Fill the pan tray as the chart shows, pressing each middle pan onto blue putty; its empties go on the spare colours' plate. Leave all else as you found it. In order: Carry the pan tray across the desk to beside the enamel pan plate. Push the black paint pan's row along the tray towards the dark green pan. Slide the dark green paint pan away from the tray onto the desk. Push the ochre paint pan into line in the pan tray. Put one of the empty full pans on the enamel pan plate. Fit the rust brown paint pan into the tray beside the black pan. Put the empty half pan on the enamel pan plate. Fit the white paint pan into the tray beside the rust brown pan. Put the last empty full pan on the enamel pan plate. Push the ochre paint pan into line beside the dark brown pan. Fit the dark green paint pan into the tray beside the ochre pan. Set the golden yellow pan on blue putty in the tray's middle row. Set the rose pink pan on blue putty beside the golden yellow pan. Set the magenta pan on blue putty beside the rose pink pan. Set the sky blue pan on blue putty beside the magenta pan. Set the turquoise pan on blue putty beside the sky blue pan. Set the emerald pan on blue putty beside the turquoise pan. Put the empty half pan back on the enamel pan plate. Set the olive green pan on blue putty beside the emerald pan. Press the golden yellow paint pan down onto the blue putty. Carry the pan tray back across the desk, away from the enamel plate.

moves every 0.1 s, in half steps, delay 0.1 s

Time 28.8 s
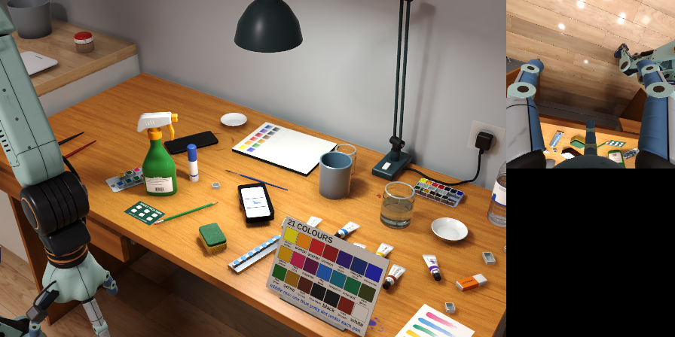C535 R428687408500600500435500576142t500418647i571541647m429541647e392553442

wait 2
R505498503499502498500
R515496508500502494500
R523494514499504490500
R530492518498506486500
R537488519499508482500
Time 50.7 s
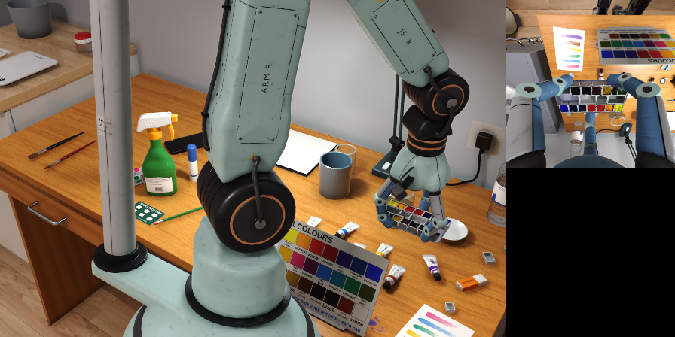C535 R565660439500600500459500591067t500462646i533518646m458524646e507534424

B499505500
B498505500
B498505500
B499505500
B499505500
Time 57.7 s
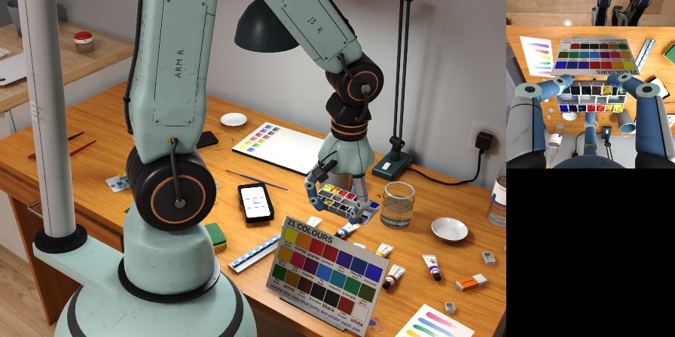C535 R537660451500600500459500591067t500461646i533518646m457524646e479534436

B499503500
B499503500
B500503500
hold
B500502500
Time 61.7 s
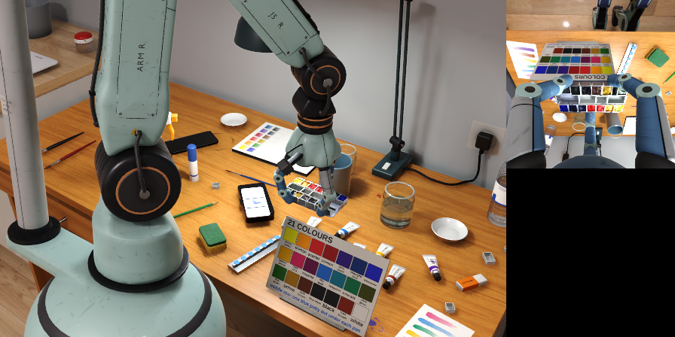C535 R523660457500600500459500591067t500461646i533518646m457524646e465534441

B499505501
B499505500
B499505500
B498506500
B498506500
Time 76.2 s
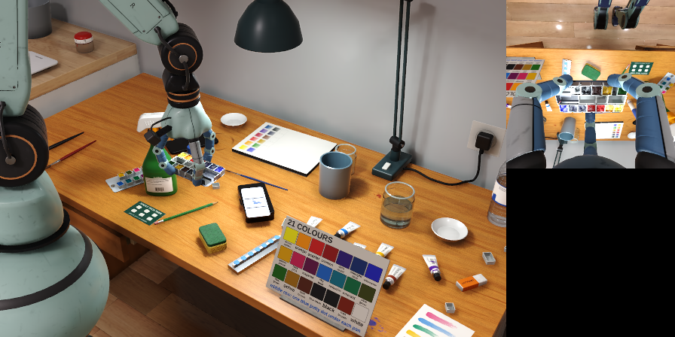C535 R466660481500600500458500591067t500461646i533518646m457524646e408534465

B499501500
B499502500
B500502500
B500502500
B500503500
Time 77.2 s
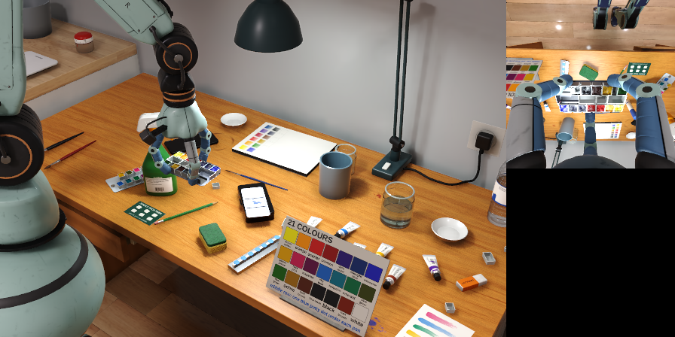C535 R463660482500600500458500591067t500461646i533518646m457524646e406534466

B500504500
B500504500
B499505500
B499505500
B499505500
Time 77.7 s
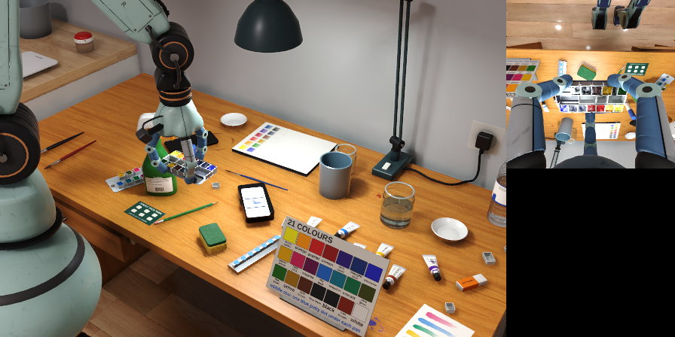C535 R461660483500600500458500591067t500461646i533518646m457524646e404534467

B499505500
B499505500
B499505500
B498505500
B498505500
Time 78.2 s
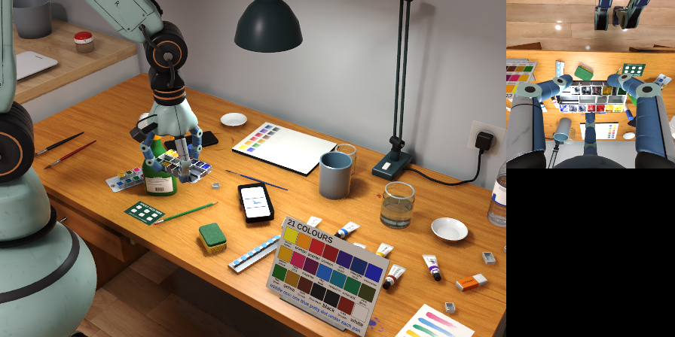C535 R459660484500600500458500591067t500461646i533518646m457524646e401534468

B499505500
B499505500
B499505500
B499505500
B499506500
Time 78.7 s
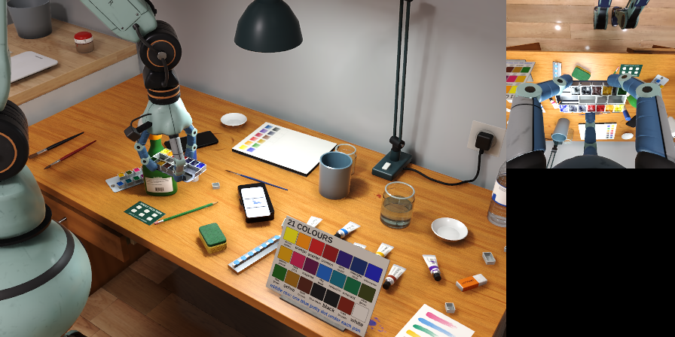C535 R456660485500600500458500591067t500461646i533518646m457524646e398534469

B499505501
B499505501
B499505500
B499504500
B499504500
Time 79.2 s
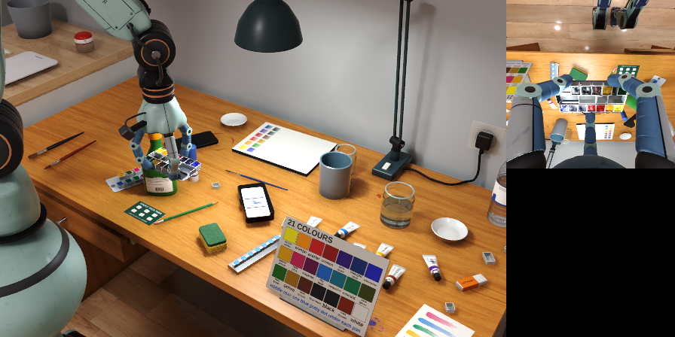C535 R453660486500600500458500591067t500461646i533518646m457524646e396534470

B499504500
B499504500
B499504500
B499503500
B500503500
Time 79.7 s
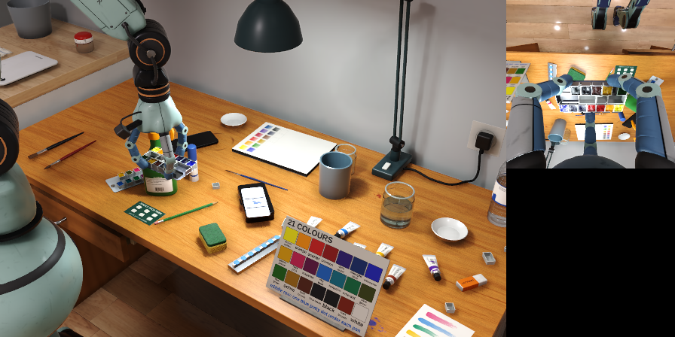C535 R451660487500600500458500591067t500461646i533518646m457524646e394534471

B500503500
B500503500
hold
B499501500
B499501500
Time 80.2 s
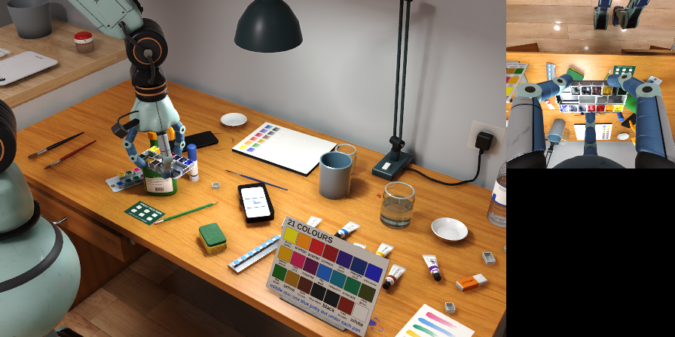C535 R450660488500600500458500591067t500461646i533518646m457524646e392534471

B500502500
hold
hold
hold
B499502500
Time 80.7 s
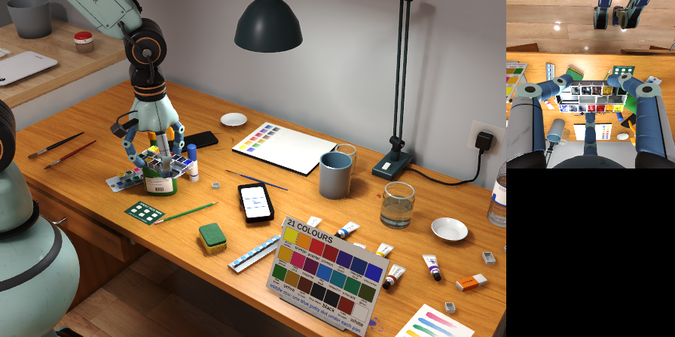C535 R449660488500600500458500591067t500461646i533518646m457524646e392534472

B498505500
B498508500
B498509500
B498508500
B499507500
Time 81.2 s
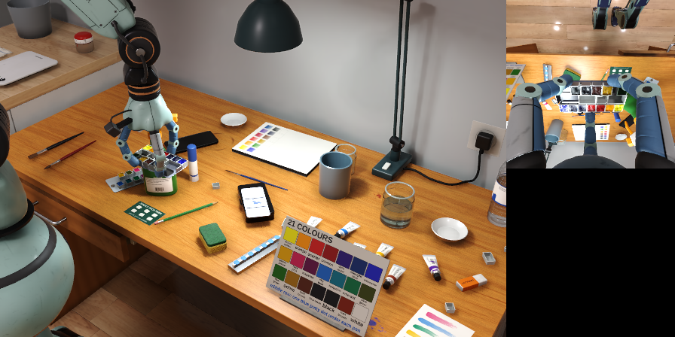C535 R446660489500600500458500591067t500461646i533518646m457524646e389534472

B499506501
hold
hold
B500500499
B500501500
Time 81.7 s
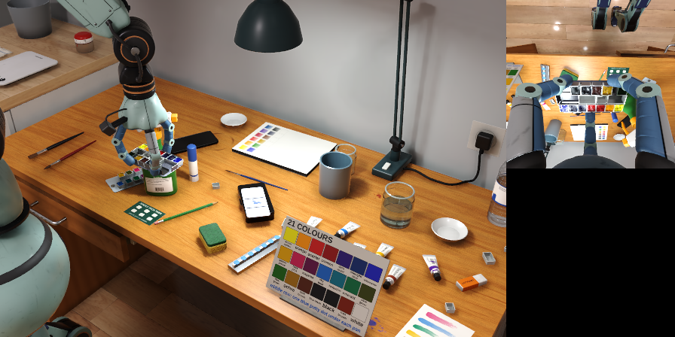C535 R444660490500600500458500591067t500461646i533518646m457524646e386534473

hold
B500502500
hold
B499502500
B499503500
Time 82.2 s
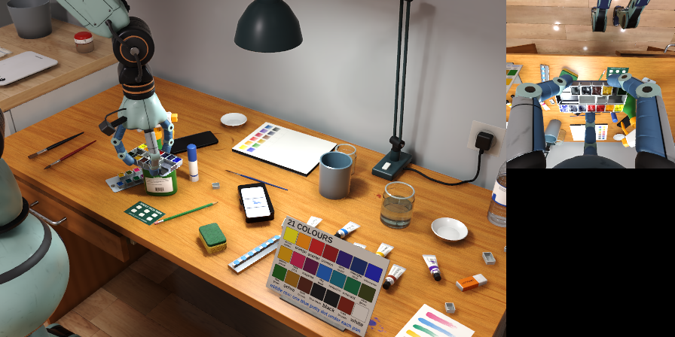C535 R444660490500600500458500591067t500461646i533518646m457524646e386534474

B499503500
B499503500
B499503500
B500503500
B500504500
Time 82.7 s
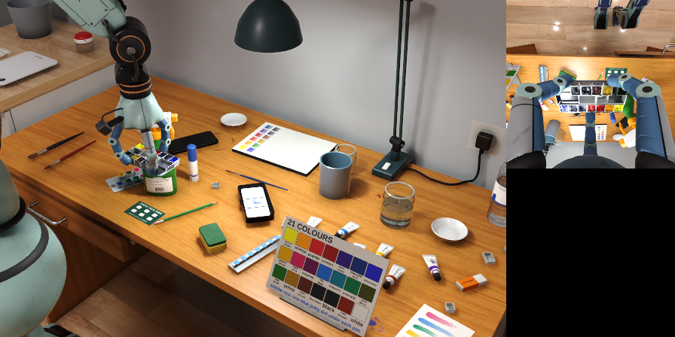C535 R442660491500600500458500591067t500461646i533518646m457524646e384534474

B499504500
B499504500
B499505500
B499505500
B499505500
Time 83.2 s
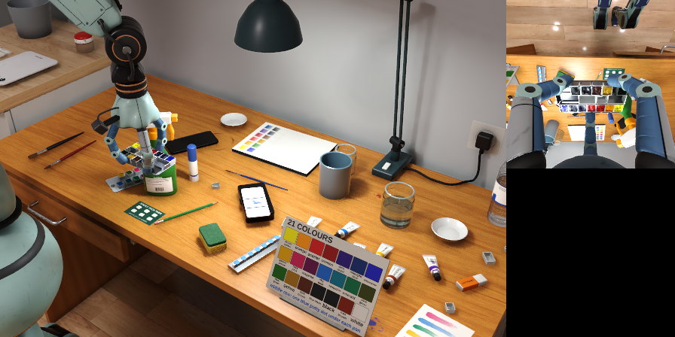C535 R440660492500600500458500591067t500461646i533518646m457524646e382534475

B499505500
B499505500
B499505500
B499505501
B499505501
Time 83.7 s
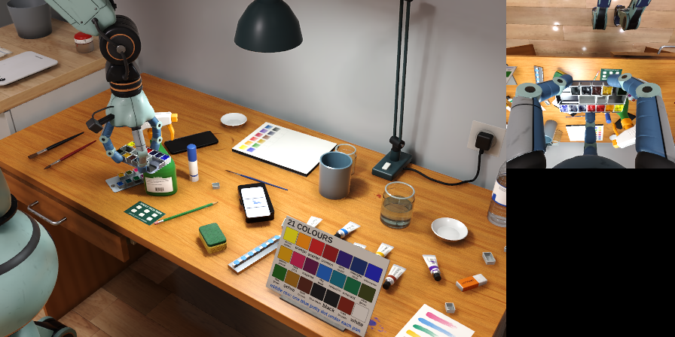C535 R437660493500600500458500591067t500461646i533518646m457524646e380534476

B499505500
B498505500
B498505500
B499505500
B499505500
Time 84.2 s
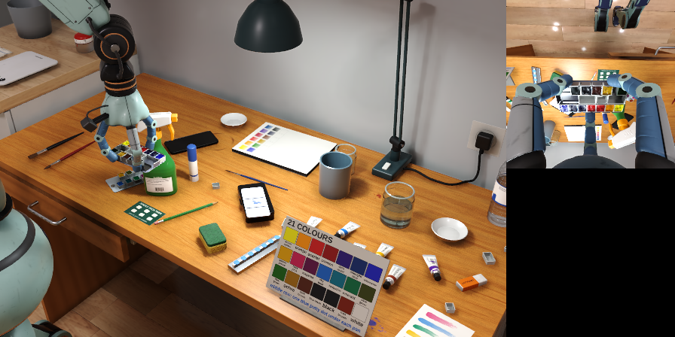C535 R434660494500600500458500591067t500461646i533518646m457524646e377534477

B499505500
B499505500
B499505500
B499505500
B499504500
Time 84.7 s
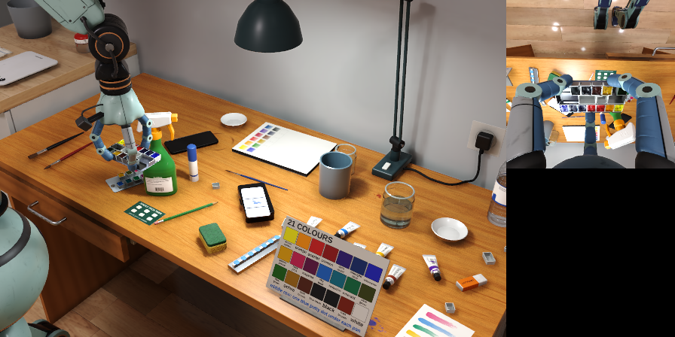C535 R432660495500600500458500591067t500461646i533518646m457524646e374534478

B499504500
B499504500
B500504500
B500503500
B499503500
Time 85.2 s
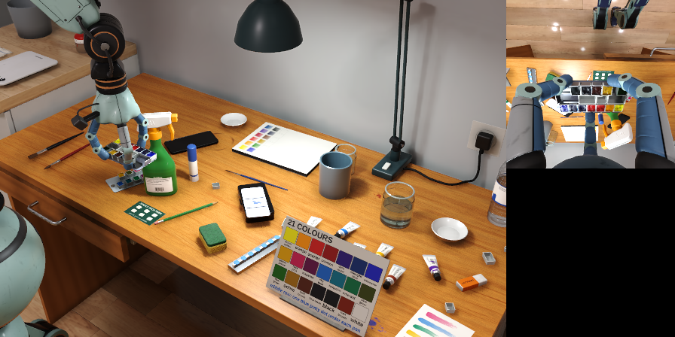C535 R429660496500600500458500591067t500461646i533518646m457524646e372534479

B499503500
B499503500
hold
B500501500
B500501500
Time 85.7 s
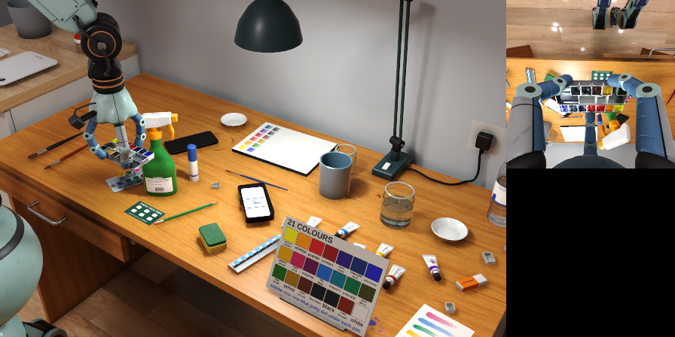C535 R428660496500600500458500591067t500461646i533518646m457524646e371534480

B500502500
hold
hold
hold
B499502501
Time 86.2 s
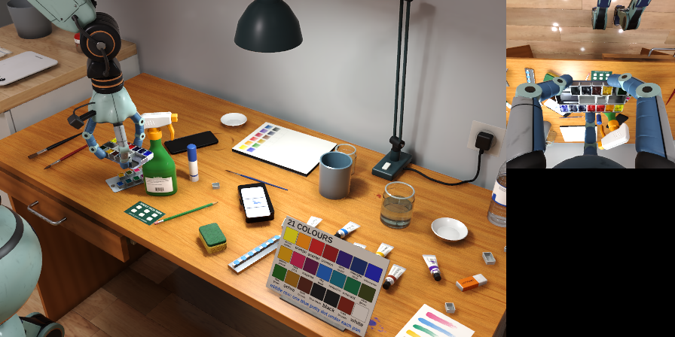C535 R428660496500600500458500591067t500461646i533518646m457524646e370534480

B499505501
B498507500
B498508500
B498509500
B499508500
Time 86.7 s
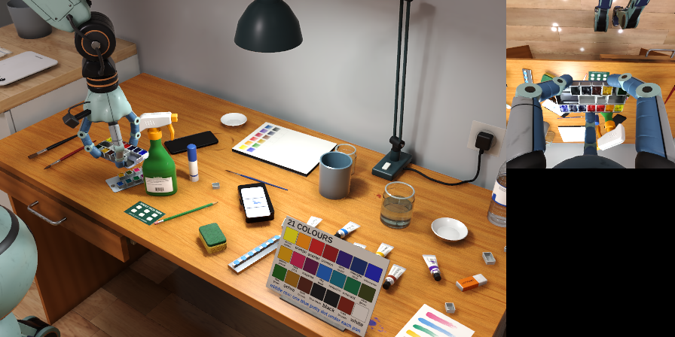C535 R425660498500600500457500590067t500461646i533518646m457524646e367534481

B499505500
hold
B500501500
hold
B499502500
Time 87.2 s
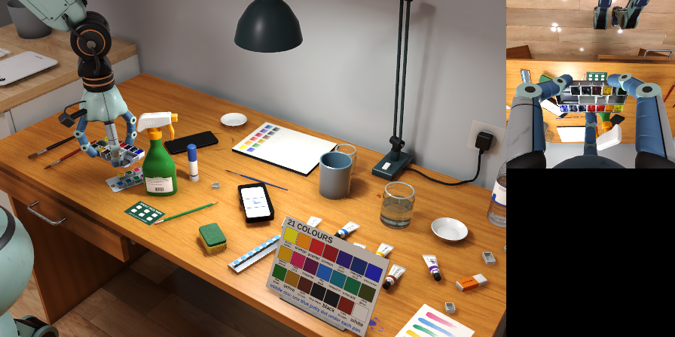C535 R423660498500600500457500590067t500461646i533518646m457524646e365534482

B499503500
B499504500
B499504500
B499505500
B499505500
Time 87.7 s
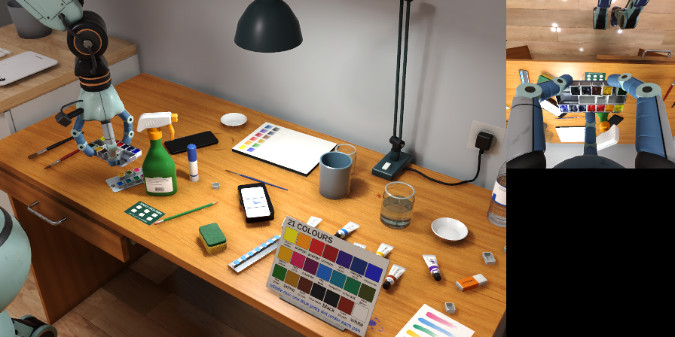C535 R421660499500600500457500590067t500461646i533518646m457524646e364534483

B499505500
B499504500
B499504500
B500503500
B500502500
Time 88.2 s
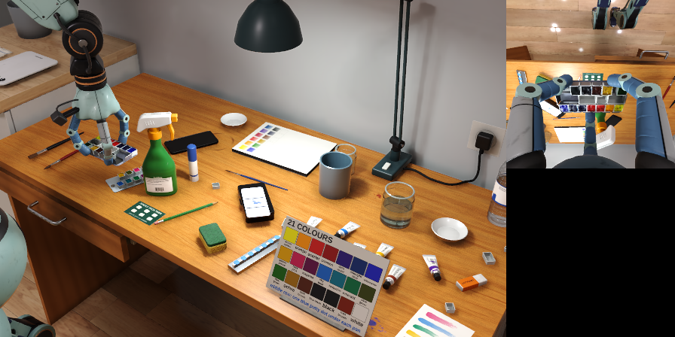C535 R419660500500600500457500590067t500461646i533518646m457524646e361534483

hold
hold
hold
hold
R498500502
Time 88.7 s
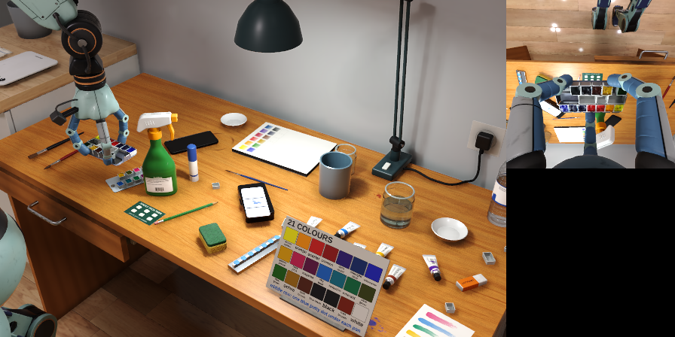C535 R418660500500600500457500590067t500461646i533518646m457524646e361534484

R490502512
R480502524500502500500
R466504538
R454508552500502500500
R444510564500504500500
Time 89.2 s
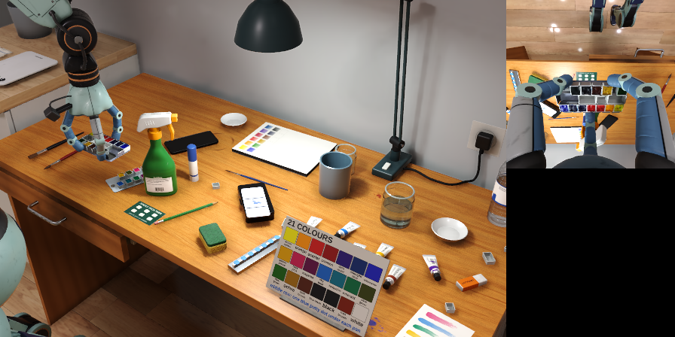C535 R412661507500600499458501591067t500461646i533518646m457524646e359534484

R436510574502506500500
R434512582
R434514588502504502500
R440518592502506502500
R448524594502506502500
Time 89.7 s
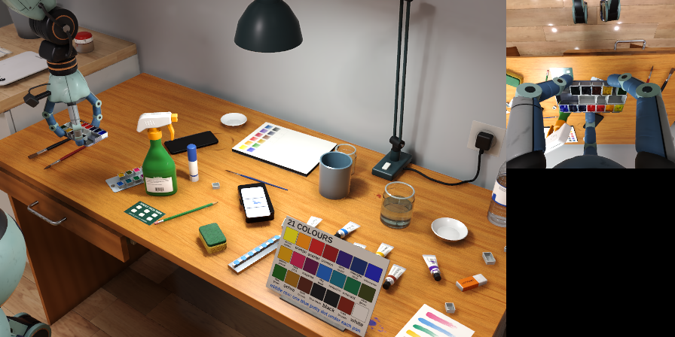C535 R395664529500600499462501593067t500461646i533518646m457524646e359534486

R456530598502506502500
R468534600
R480538600502504500500
R492542602502506500500
R502548602502506502500
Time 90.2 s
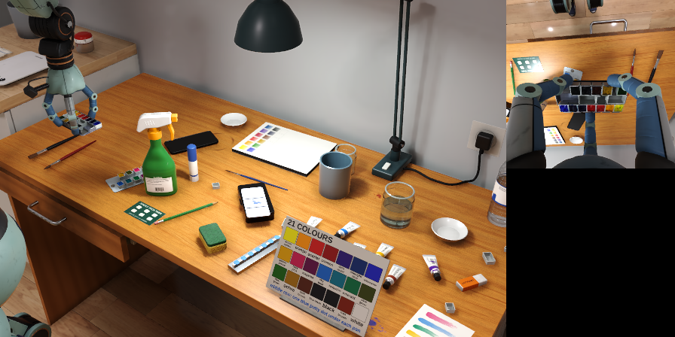C535 R386674555500600499467501594067t500461646i533518646m457524646e366540505

R510552598502506502500
R516558596502506500500
R518562592
R518568584502504500500
R518572574502506500500
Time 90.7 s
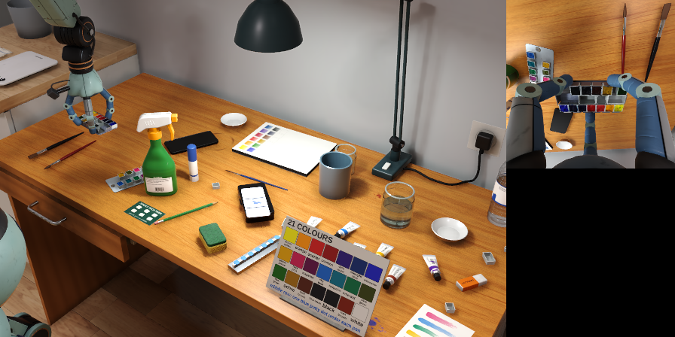C535 R389689582500600499471501596067t500461646i533518646m457524646e372556528

R518568560
R516560546502504500500
R512548532m516492497
R510536520502502498500
R506518510
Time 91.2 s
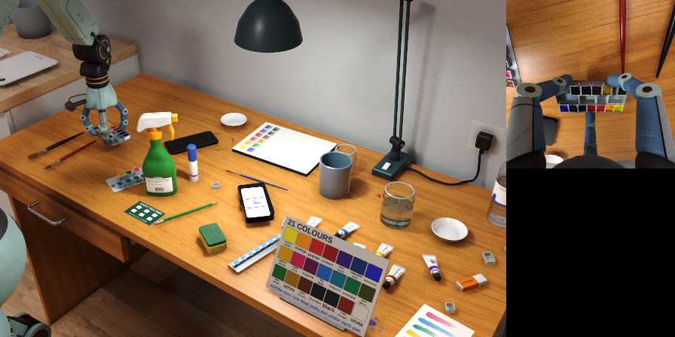C535 R392705595499600499475501597067t500461646i533518646m457524646e376574543

hold
R500500500502500500500
hold
hold
R512502508
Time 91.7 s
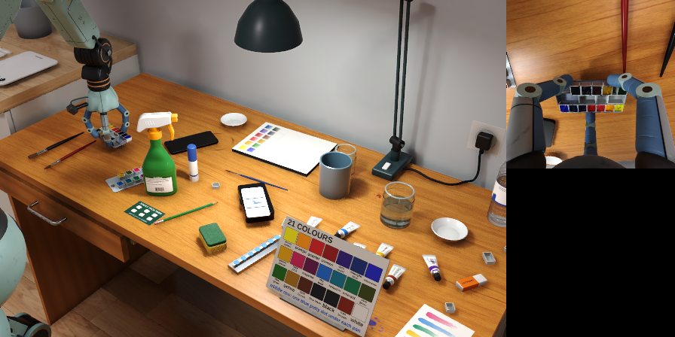C535 R393707596500600500475500597067t500461646i533518646m458524646e377576544

R524504516
R532512522
R534518524
R524522518
R514522512
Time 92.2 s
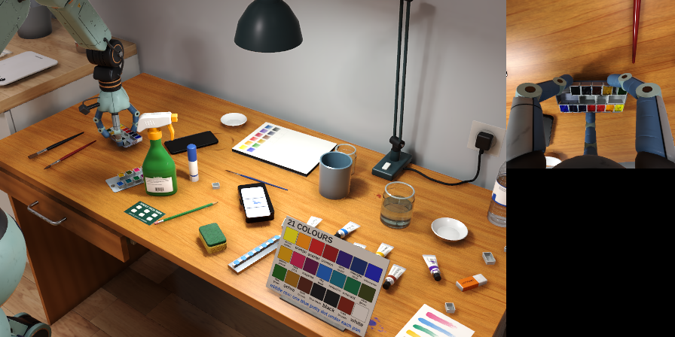C535 R399710601500600500475500597067t500461646i533518646m458524646e380581546

R506520504
R502514500
R500508500
R500506500m515491497
hold
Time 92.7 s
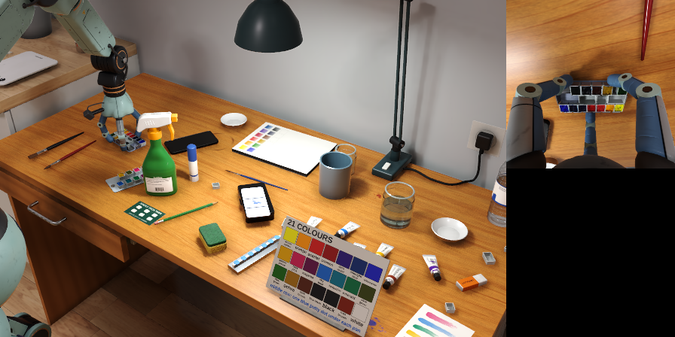C535 R401714601500600500475500597067t500461646i533518646m458524646e381585548

hold
Rt500502499i497502499m508495499
Rt500499500i500499500m501500500
Rt500498500i502501500m498501500
Rt500496500i504502500m497502500
Rt500487500i513509500m492505500
Rt500481500i518513500m487508500
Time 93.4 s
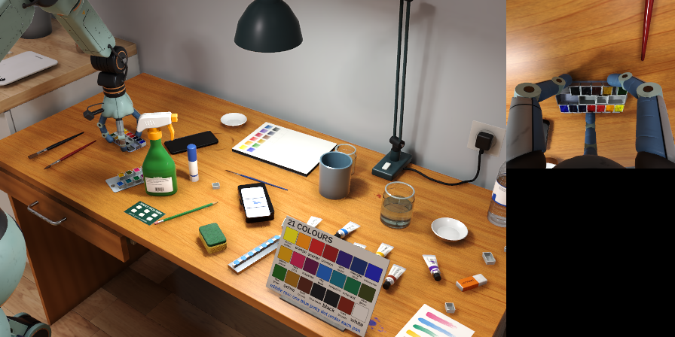C535 R401714601500600500475500597071t500459646i534518646m455526646e382585548

Rt500487500i519513500m486508500
Ri515510499m489507499
Ri510507499m499500500
Rt500501500i505504499m507496500
Ri496498501m510494501
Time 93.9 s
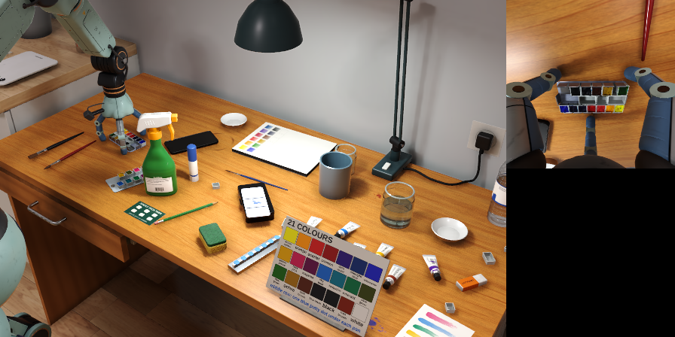C535 R401714601500600500475500597110t500443646i555532646m441534646e382585548

Ri493495501m510494500
Ri492495501m508495500
Rm507496500
Ri496497500
hold
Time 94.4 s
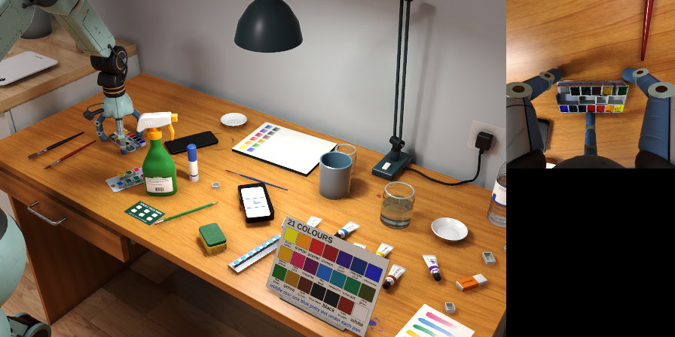C535 R401714601500600500475500597097t500444646i551530646m452527646e381585548

Ri497498501m501499501
Rm500500501
hold
Rm499501500
Rm499501500
Rm498501500
R500500500i499499500
R502498500m497502500
R502488500m498501500
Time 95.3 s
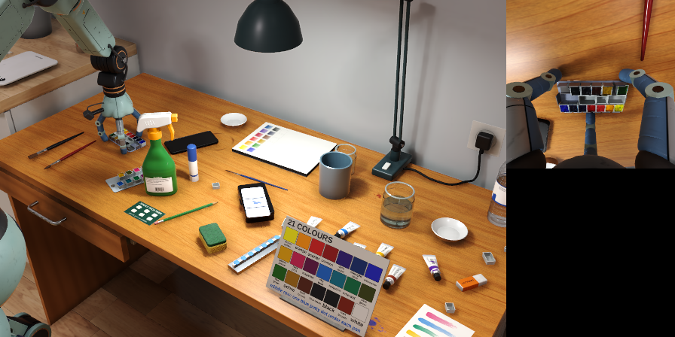C535 R401714601500600500475500597095t500444646i548528647m452528647e382585548

R500472502i501500500m499500500
R502462490500496500500
R508460472500490500500i501501500
R516468446500484500500m501500500
R524484420498480500500
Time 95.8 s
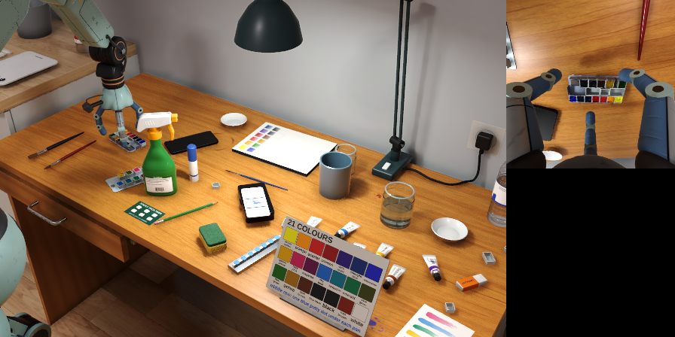C535 R402706597500600501470500595096t500444646i548528647m451528647e381579545

R530498404498478500500
R532506398500478502500
R530510400500480502500
R528510408498482500500
R524508422498486498500
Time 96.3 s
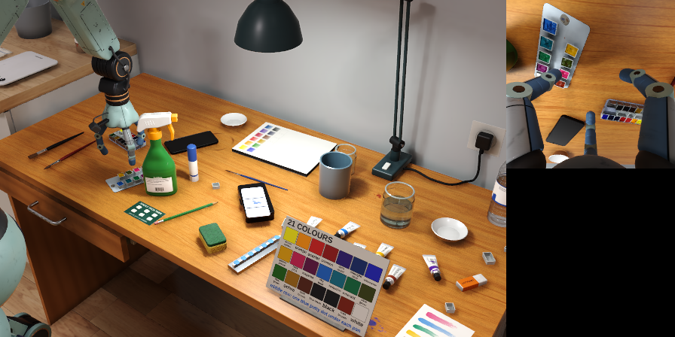C535 R410706571499600501452499588096t500444646i548528647m451528647e387569534

R518504442498490498500
R512502464498492500500
R506502486
R500502498500500500500
hold
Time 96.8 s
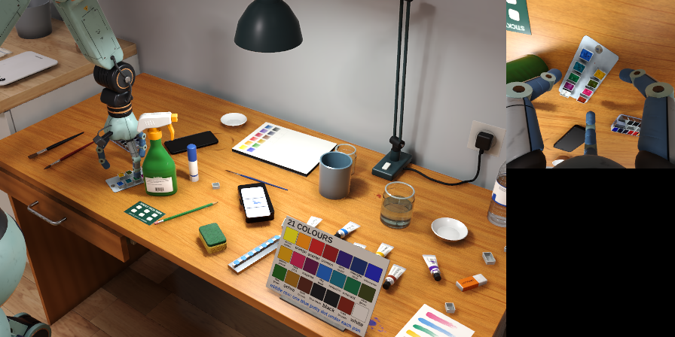C535 R414707559500600500445500584096t500444646i548528647m451528647e391566529

R500500500
R500504500
R500514500
R500524500
R500528500
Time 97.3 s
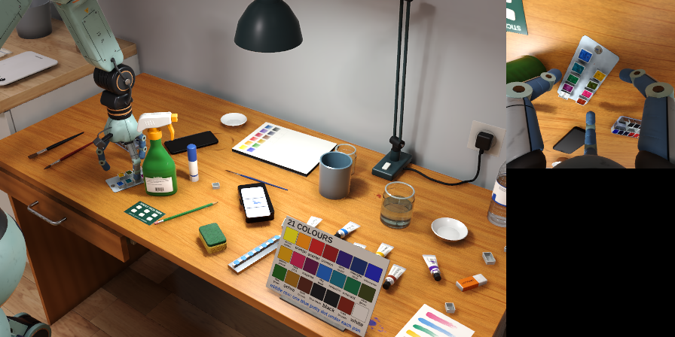C535 R414709560500600500445500584096t500444646i548528647m451528647e391567530

R500524500
R498520500
R500514500
R500508500
R500506500
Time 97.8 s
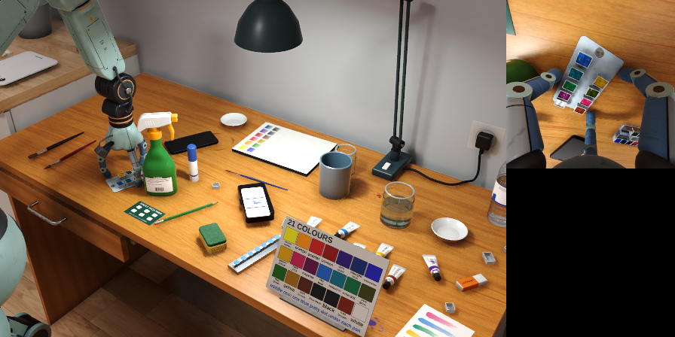C535 R413714560500600500445500584096t500444646i549528647m452528647e393572532

hold
Rm499500500
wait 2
R498506502
R498506504
R496506508i500501500
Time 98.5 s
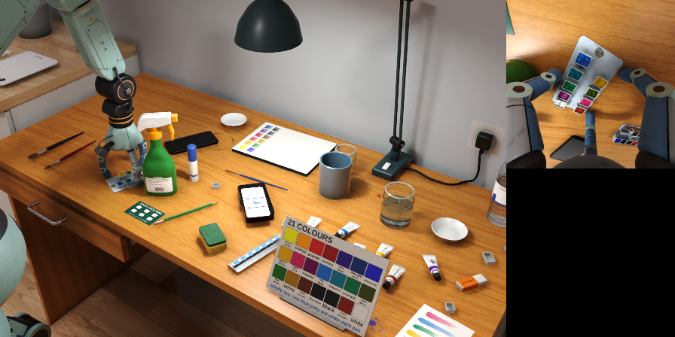C535 R413714560500600501445499584095t500444646i549527647m452527646e393572532

R494506510
R494506510i500502500m499503501
R494506510i500503500
hold
Ri500503500m499504500
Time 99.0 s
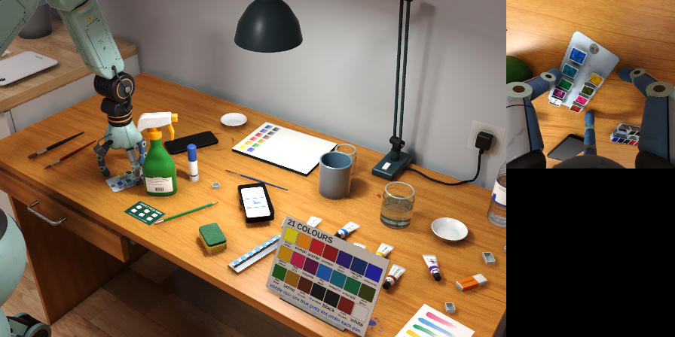C535 R412714562500600501446499584095t500444646i549527646m451526646e392572533

Rm499505500
hold
Rt500494500i505505500m495507500
R500502500t500479500i518512500m482513500
R500500498t500468497i525517498m475517498
R502500500496498500500t500477499i527516495m473517494
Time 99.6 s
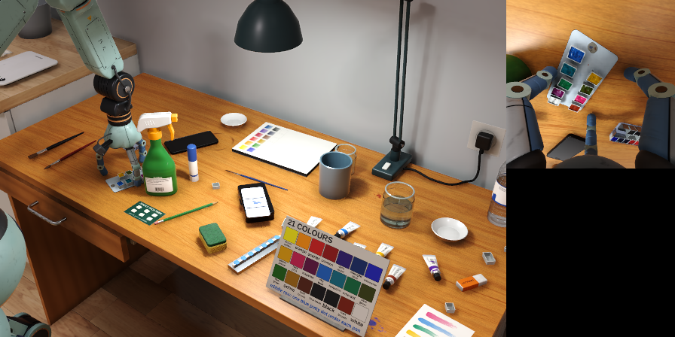C535 R412714562500600500445500584121t500432647i558535647m441536647e392572533

R504498504496496500500t500492500i511505499m488505498
R504498506496496498500t500500501i500498501m500498501
R504498508498496498500t500503501i494495503m506494503
R504498508498494498500
R504498508498494498500
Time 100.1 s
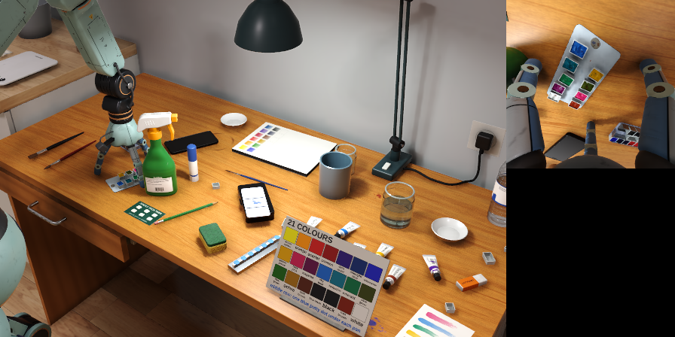C535 R413714563501600498443502582142t500417646i572542646m428542646e392573534

R504500508498494500500t500501500
R504500508498494500500
R504500508498494498500
R504500508498494498500
R504500508498496498500
